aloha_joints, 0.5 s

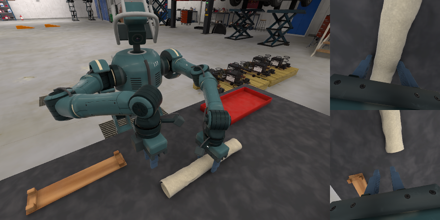R joints 100 33 -82 71 -86 105 -50, 553 -211 138, 0 1 -100, 100 -1 0, 26. L joints 98 -7 -114 33 -65 84 -53, 602 3 24, 0 0 -100, -100 0 0, 62. Torso joints 244. Base. Camera 818 -335 525, -69 45 -57, 54 84 1
[1.717, -0.130, -1.982, 0.579, -1.130, 1.461, -0.918, 0.57, 1.741, 0.573, -1.435, 1.240, -1.501, 1.830, -0.873, 0.24, 0.244, 0.000, 0.000, 0.000]

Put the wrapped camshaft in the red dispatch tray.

[1.718, -0.132, -2.032, 0.589, -1.089, 1.432, -0.919, 0.24, 1.741, 0.573, -1.435, 1.241, -1.501, 1.829, -0.873, 0.24, 0.244, 0.000, 0.000, 0.000]
